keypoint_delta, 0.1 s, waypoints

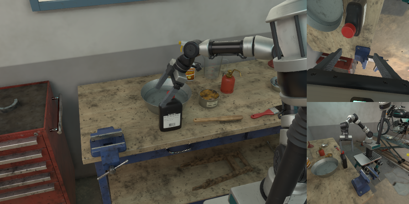R 17 756 1059, -50 86 3, 17 14 -98, 110. Camera 1906, -1 60 80, 100 2 0

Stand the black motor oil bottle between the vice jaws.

R543492570495517462514483463
